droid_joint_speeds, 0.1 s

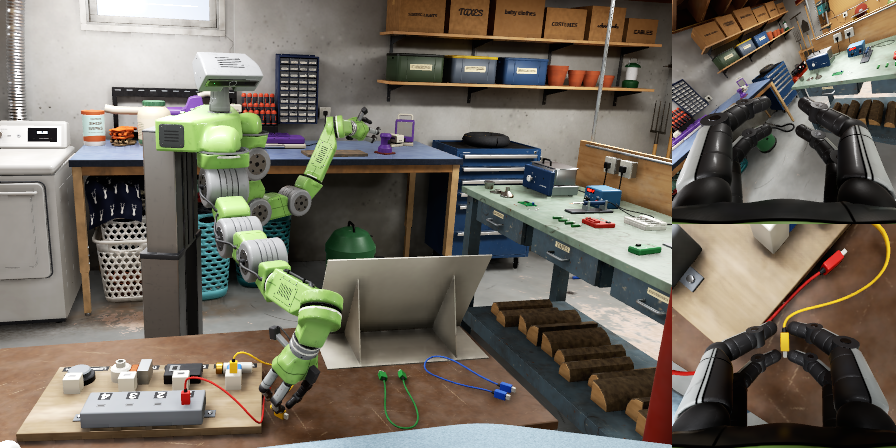R joints 61 51 25 20 64 -164 -41, 292 -670 40, -32 26 -91, 63 77 -1, 10, tips 19 -15 144, 18 12 143, -18 11 144, -18 -11 143. L joints 40 5 77 69 139 81 -133, 496 640 459, 54 83 -10, 71 -52 -48, 29, tips 18 23 147, 18 -23 146, -18 -23 146, -18 23 146. Torso joints 640. Base. Camera 414 -1797 726, -2 97 -26, 100 3 4

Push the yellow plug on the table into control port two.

[0.01, -0.04, -0.15, 0.17, -0.08, 0.09, -0.09, 0.83, 0.000, 0.000, 0.000, 0.000, 0.000, 0.000, 0.000, 0.000, 0.000, 0.000, 0.000, 0.000, -0.02, 0.00, 0.01, 0.00, -0.02, 0.01, 0.00, 0.77, 0.000, 0.000, 0.000, 0.000, 0.000, 0.000, 0.000, 0.000, 0.000, 0.000, 0.000, 0.000, 0.000, 0.000, 0.000, 0.00]
